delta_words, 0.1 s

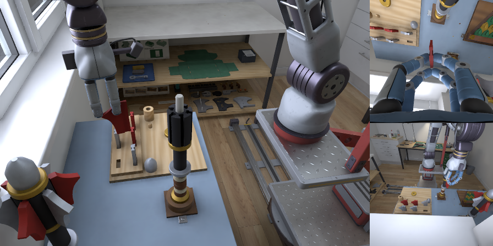R -165 333 459, 1 100 0, 34 0 -94, 2, tips 18 -9 145, 18 10 145, -18 6 145, -18 -5 145. Base. Camera 686, 0 63 78, 100 -1 0

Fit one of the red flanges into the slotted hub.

R right 23 up 26 near 27 ccw 17 tipright 1 close 2t500510495i500486493m500484492r500516492 B500500500
